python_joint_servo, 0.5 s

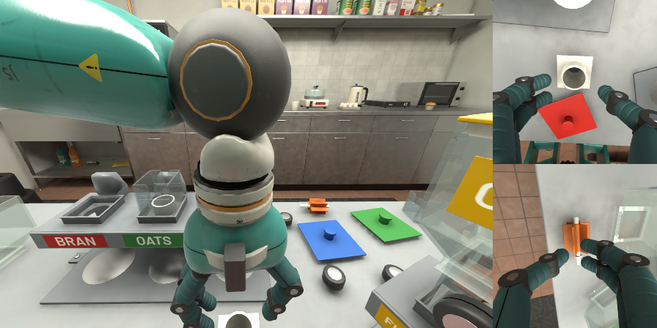R joints 44 111 -87 105 127 -42 -111, 222 -526 80, -1 26 -97, -3 97 26, 13, tips 0 -15 145, 12 14 147, -12 15 147. L joints 80 32 -81 113 -106 83 10, 322 9 110, 0 0 -100, 4 -100 0, 53, tips 0 36 146, 12 -35 146, -12 -35 147. Torso joints 487. Base. Head 0 23. Camera 201 0 341, 92 0 -39, 0 -100 0
right.servo_j([0.760, 1.933, -1.521, 1.824, 2.211, -0.730, -1.940])
right.gripper.move(0.013)
right.move_thumb(0.000, -0.015, 0.145)
right.move_index(0.012, 0.014, 0.147)
right.move_middle(-0.012, 0.015, 0.147)
left.servo_j([1.398, 0.561, -1.417, 1.975, -1.842, 1.450, 0.177])
left.gripper.move(0.053)
left.move_thumb(0.000, 0.036, 0.146)
left.move_index(0.012, -0.035, 0.146)
left.move_middle(-0.012, -0.035, 0.147)
torso.move(0.487)
base.move(0.000, 0.000, 0.000)
head.move(0.000, 0.399)

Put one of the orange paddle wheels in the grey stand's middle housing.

right.servo_j([0.760, 1.933, -1.521, 1.823, 2.210, -0.731, -1.941])
right.move_index(0.012, 0.015, 0.147)
right.move_middle(-0.012, 0.014, 0.147)
left.servo_j([1.353, 0.544, -1.456, 1.934, -1.900, 1.413, 0.166])
left.gripper.move(0.046)
left.move_thumb(0.000, 0.032, 0.145)
left.move_index(0.012, -0.032, 0.146)
left.move_middle(-0.012, -0.031, 0.146)
